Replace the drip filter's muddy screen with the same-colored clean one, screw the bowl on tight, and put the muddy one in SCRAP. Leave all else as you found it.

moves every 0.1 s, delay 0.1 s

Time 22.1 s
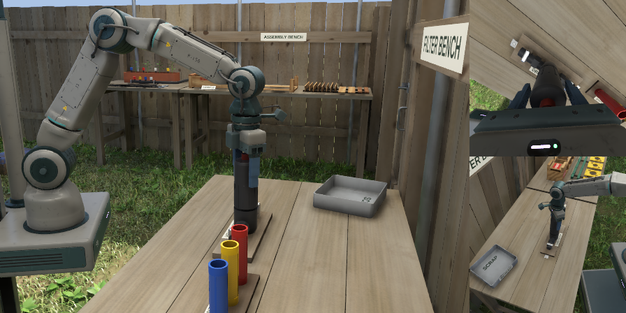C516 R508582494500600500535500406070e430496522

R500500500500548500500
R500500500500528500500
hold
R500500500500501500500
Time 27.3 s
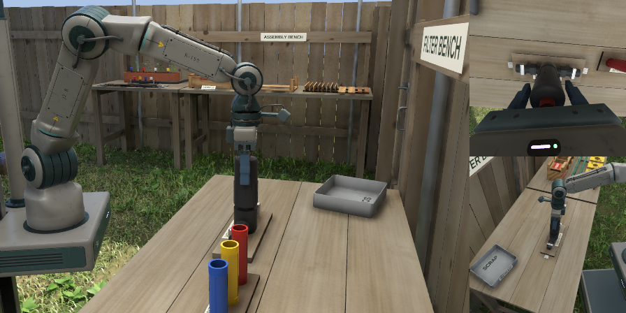C516 R509581495500600500492500400070e424497493

R500500501500551501500
R500500501500555500500
R500500500500555500500
R499500500500555501500
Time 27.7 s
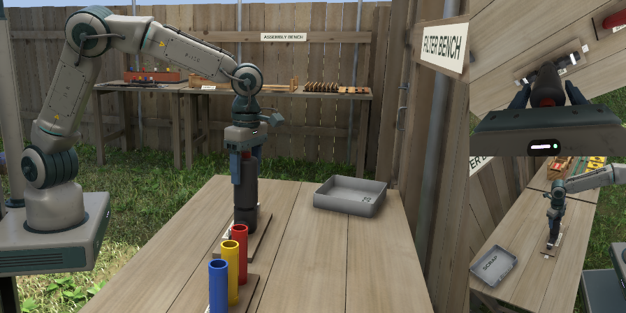C516 R509581495500600500432500426070e425496497

R500501500500555501500
R500500500500555501500
R500500500500555501500
R500500499500555501500
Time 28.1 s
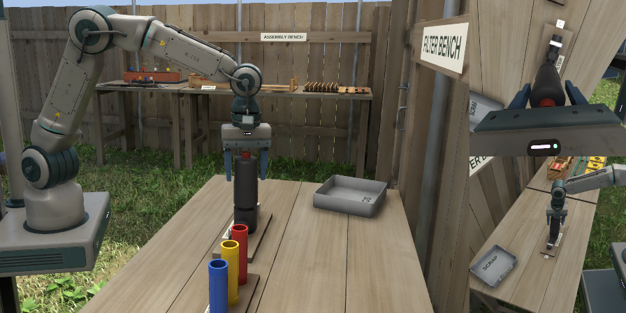C516 R509581495500600500400500499070e425495501

R500500500500555501500
R500500500500555501500
R500500500500555501500
R500500500500555501500
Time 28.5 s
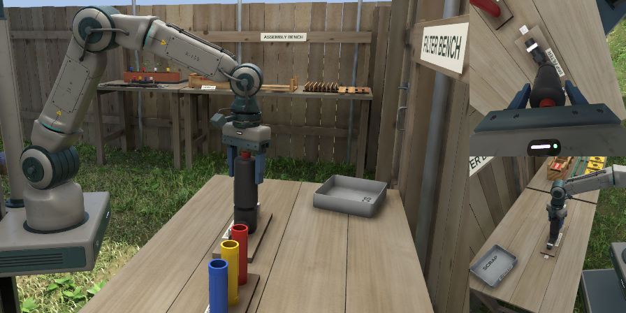C516 R509581495500600500430500572070e426495505

R500500500500555500500
R500500500500555500500
R500500500500555501500
R500500500500555501500
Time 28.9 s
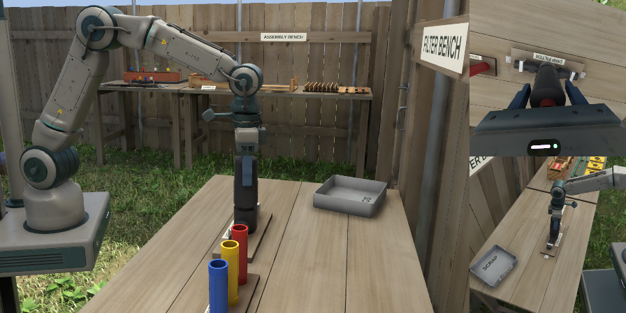C516 R509581494500600500504500600070e427494509

R500501500500554501500
R499500500500554501500
R500500500500555501500
R500500500500555500500e501500505
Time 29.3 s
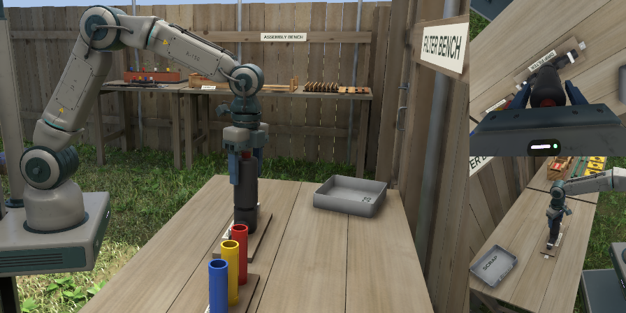C516 R508581494500600500575500566070e428495513

R500500500500555500500
R500500500500555501500
R500500501500555501500
R500500500500555501500
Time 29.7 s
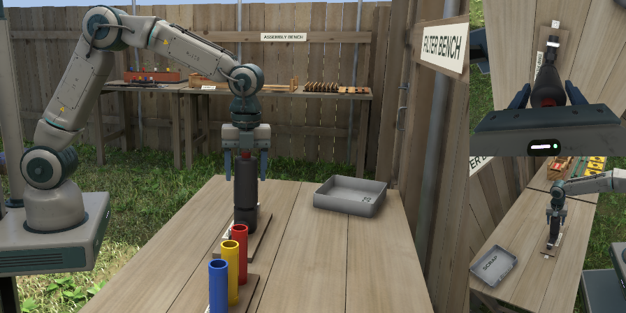C516 R509581495500600500600500491070e428495516

R499500500500555500500
R500500500500555500500
R500500500500555501500
R500500500500555501500
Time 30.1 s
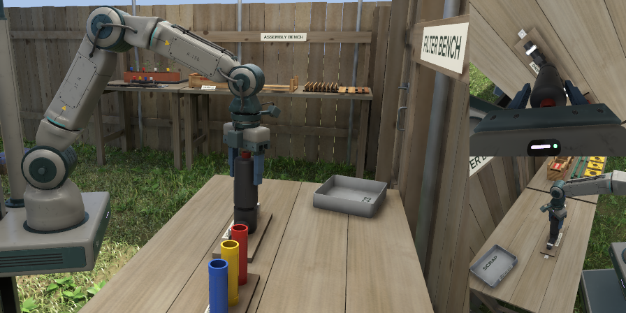C516 R508581495500600500562500421070e429495520

R500501500499552501500
R500500500499549501500
R500500499500539500500
R500500500500521500500e502502508
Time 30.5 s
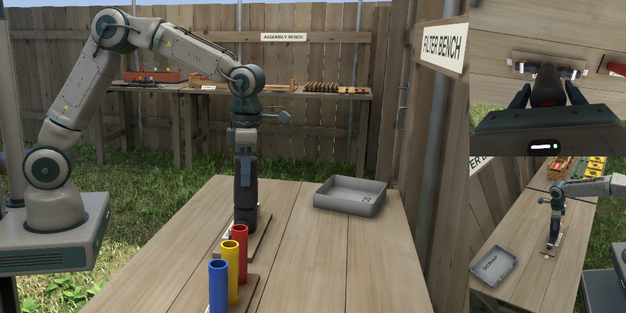C516 R508581495500600500489500401070e431496525

hold
hold
R500500499500500500500
R500500499500500500460
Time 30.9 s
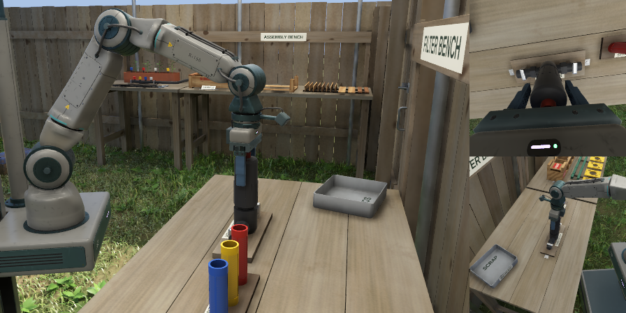C516 R509581495500600500471500404070e431497527

R500500500500500500460
R500500500500500500460
R500500500500500500490
R500500500500491500490
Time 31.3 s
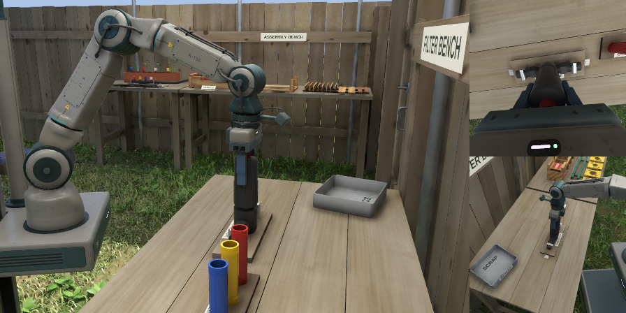C516 R509581494500600500471500404056e431497527

R500500500500471500490
R500500500500453499500
R500500500501446499500
R500500501501445499500
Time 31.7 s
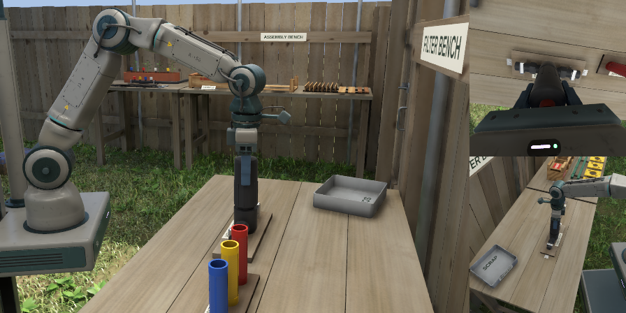C516 R508581494500600499508500400055e431496524

R500500501501445499500
R500500501501445499500
R500500501501445499500
R500500501502445499500
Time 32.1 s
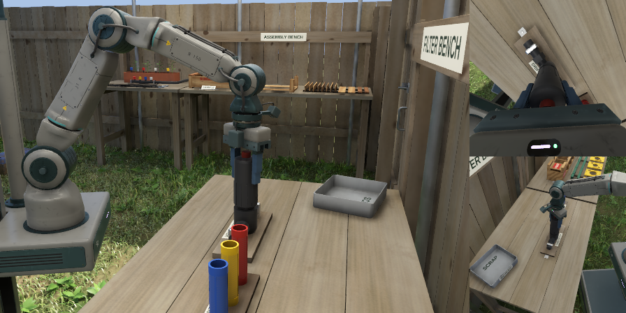C516 R509581494499600499578500437055e430496520

R500500501502445499500
R499500501502445499500
R499500501502445499500
R499500501501445499500
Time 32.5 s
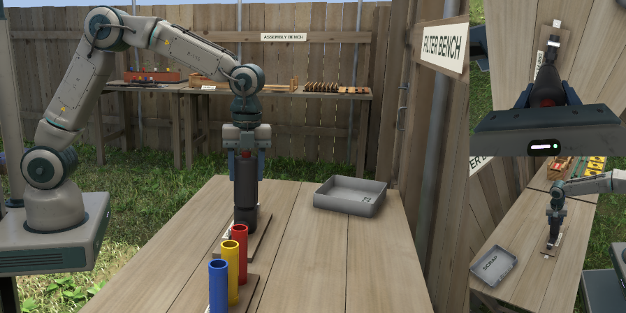C516 R509581494500600499599500514055e428495516

R499500501501445499500
R499500501502445499500
R499500501502445499500
R499500501502445499500
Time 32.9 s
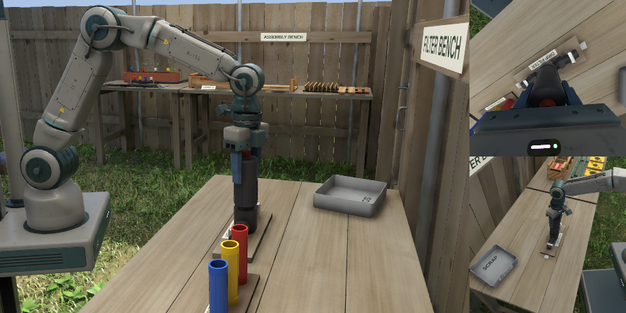C516 R509581494500600499558501581055e427495513

R499500501502445499500
R499500501502445499500
R499500501502445500500
R499500501502445500500
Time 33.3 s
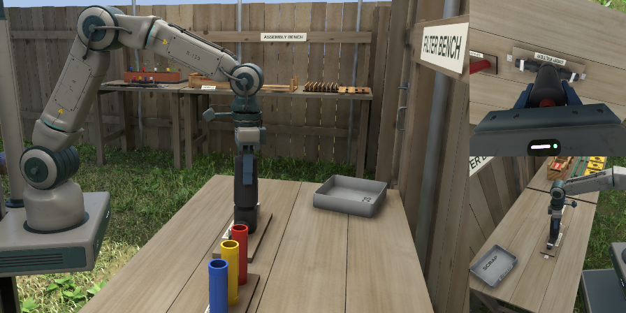C516 R509581494500600498481502598055e427495509

R499500501502445500500
R499500501502445500500
R499500501502445500500
R499500501502445500500
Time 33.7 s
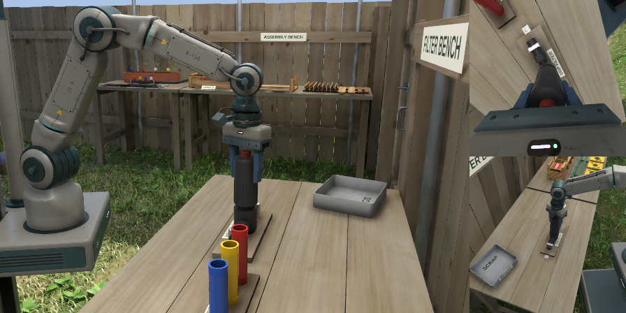C516 R509581494500600498416501554055e426495506

R499500500502445500500
R499500500501445500500
R499499500501445500500
R499499500501445500500
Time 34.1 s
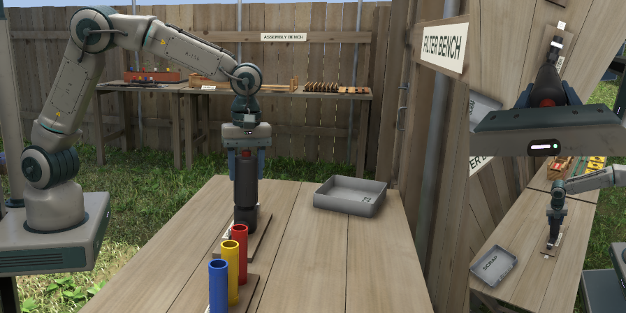C516 R509581495500600499403500476055e425495502

R499498500501445500500
R499498500501447500500
R499498500501453500500
R499497500501459500500e498503487
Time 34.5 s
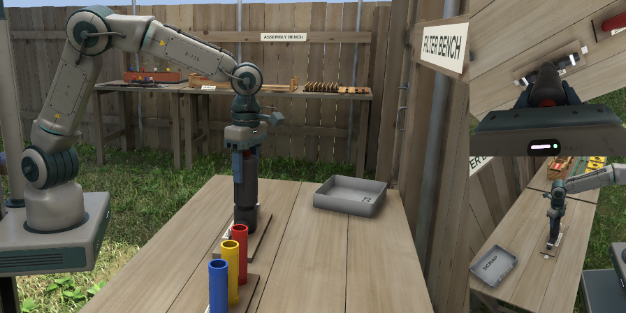C516 R509581495500600499450499413055e425496498

R500497500501470500500e498504484
R500496501501485500500
R500496500
hold
